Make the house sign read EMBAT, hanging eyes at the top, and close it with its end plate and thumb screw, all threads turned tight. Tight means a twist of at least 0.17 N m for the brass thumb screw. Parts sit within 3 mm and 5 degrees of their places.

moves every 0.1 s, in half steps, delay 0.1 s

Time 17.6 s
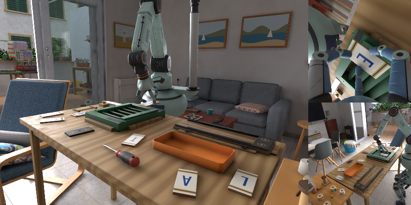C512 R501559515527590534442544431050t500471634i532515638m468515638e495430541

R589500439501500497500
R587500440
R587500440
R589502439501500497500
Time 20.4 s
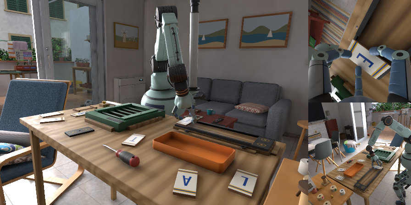C512 R545574486529589535442545432050t500471634i532515638m468515638e515449517

R496504498
R497504499497500502500
R500508500492500505500
R504510500493500507500
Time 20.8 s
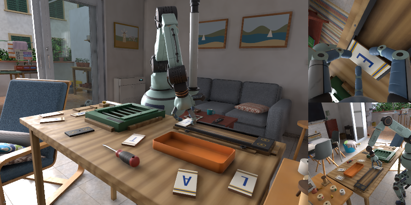C512 R545575485528590533442543431050t500471634i532515638m468515638e515449517

R504510500493500507500
R503508501488500510500
R505506504482500516500i490498497
R504506507480500520500
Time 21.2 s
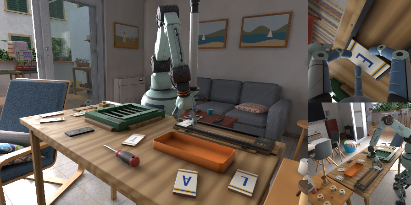C512 R545576485521594526439533428049t500471634i532514637m468513637e516447519

R505506504479500518500
R511504498486500511500
R517504489
R525504479
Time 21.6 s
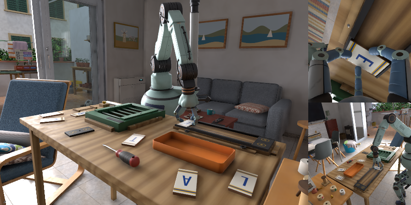C512 R547577485511599513436517425050t500471634i532514637m467514637e520443523

R534504471
R539502468
R541502467
R539504468
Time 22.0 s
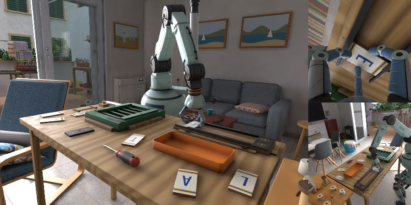C512 R554577479510599513436517425050t500471634i531514637m467514638e524446521

R532502472m510498498
R520502483t500498503i494500500m507499500
R507500493t500494505i499503503m502502503
Rt500491506i504506505m498504504
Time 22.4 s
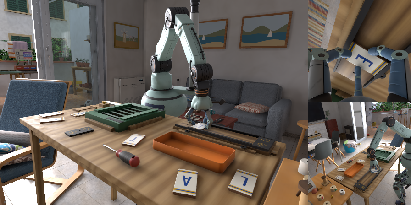C512 R559577474510599514436517425050t500470636i530514637m466513638e528450518

R500498500t500491505i505506504m498505503
R500498500t500492504i505506503m498505503
R501496502t500494502i502502501m500505502
R501488502t500493501m501503500
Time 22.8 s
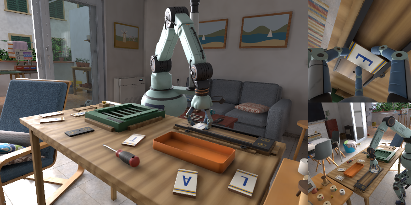C512 R559576474511599513436517425061t500465641i535520642m464518642e527449519

R501478502t500493502i503501504m498503504
R500462500t500495504i504502504m496503504
R500452500t500496504
R498468501
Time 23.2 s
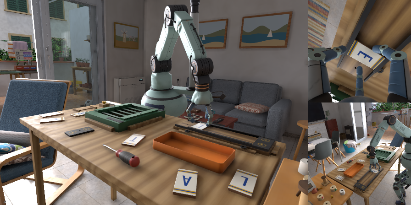C512 R560570474511599513436517425073t500455645i539522646m461522646e527446521

R500488500t500500501
hold
hold
R498504504497500495500t500505497i496498497m504497497
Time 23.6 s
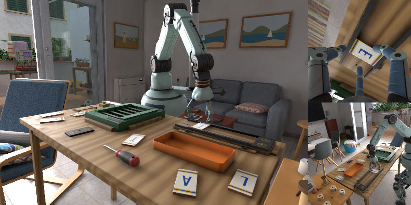C512 R560567474511599513436517425075t500455646i539523646m460523647e526444523

R496506505492500491500t500505496
R493508507489500486500t500504496i496498496m504497496
R492512510487500483500t500503500i496497499m504498499
R494510509486500485500t500501499i500499500m500501500
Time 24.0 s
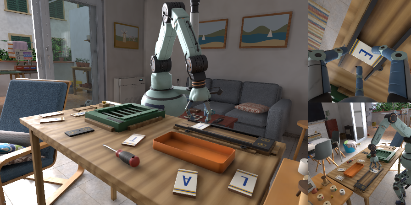C512 R559568475519598507438518424064t500460642i535520643m465520643e524442524

R496508505489500490500t500500499i500500499m500500499
R499514503
R500520500499502498500
R503522498
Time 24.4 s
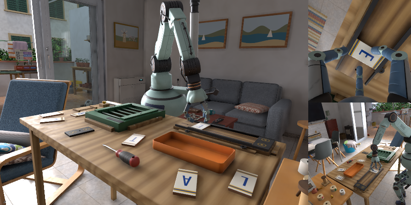C512 R558571476525597501439517423063t500460642i534520642m466520642e521441525

R507518496
R511510491
R514504489
R509500492
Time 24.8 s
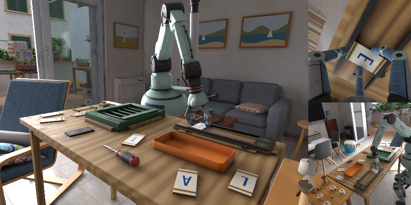C512 R560574475525597501438517423063t500460641i534520642m465520642e522444523

R503498498t500494505i505503505m496503505
R495490503501498502500m495504506
R491482508504498502500m496503504
R494478506511500510500
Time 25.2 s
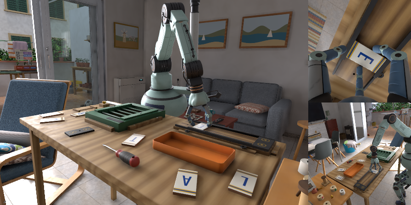C512 R560573475525597502439517423074t500455646i539522646m461523647e523444523

R501476502516500518500
R503478498516500518500
R502482496511500514500
R501490497505500508500
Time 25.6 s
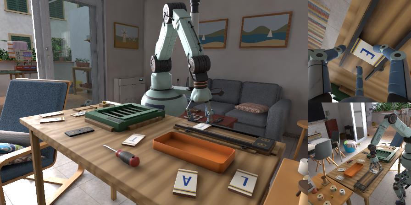C512 R560568475514598512437518425075t500454646i539523647m460523647e525443524

hold
hold
R489478502
R475460506
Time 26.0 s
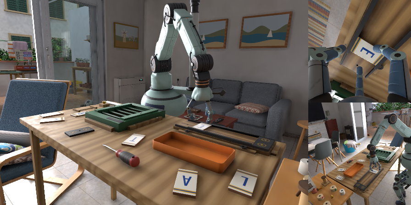C512 R559567475511599513436517425075t500454646i539523647m460523647e526444523

R446460515
R417470522
R402484524
R396496526
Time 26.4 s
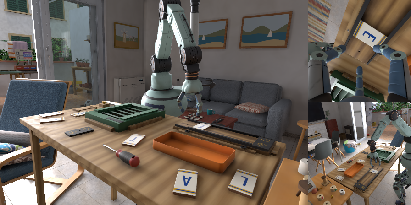C512 R542559479512599513436517425075t500454646i539523647m460523647e516436531

R397500525501502502500
R396500523
R395502524
R396502526
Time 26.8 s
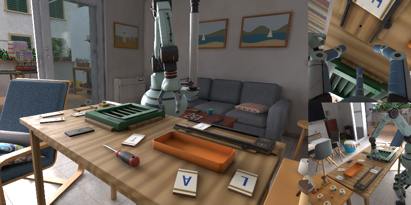C512 R522559484512598513436517425075t500454646i539523647m460523647e509433534

R398500527
R396500526
R397500525501502502500
R395500524
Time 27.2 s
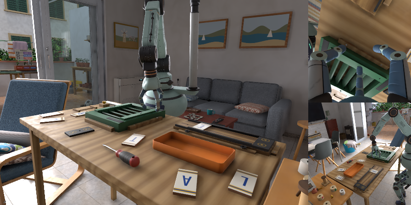C512 R499559489512598513436518426075t500454646i539523647m460523647e500431538

R395500524
R397500525
R397500525
R396500526
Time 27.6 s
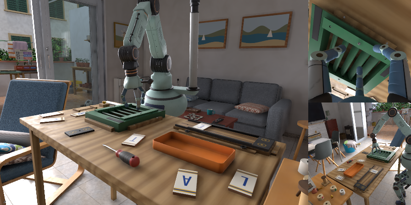C512 R476559494512598513435518426075t500454646i539523647m460523647e491431540

R395500524
R396502523
R397500525
R397500525501502502500
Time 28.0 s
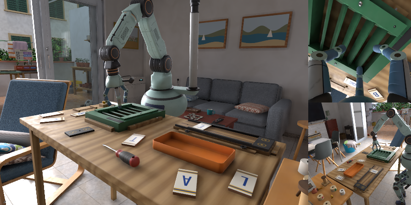C512 R453559500512598513435518426075t500454646i539523647m460523647e481434542

R396500526
R397502525
R396500523
R396500523
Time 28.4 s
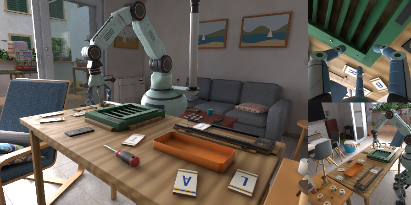C512 R430559505513598513434518427075t500454646i539523647m460523647e471438542

R397500525
R397500525
R396500526499502503500
R396500526
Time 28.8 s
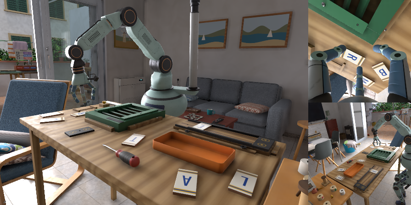C512 R404559511512598513434518427075t500454646i539523647m460523647e456448544

R396500526
R396502523
R396502523
R397504525
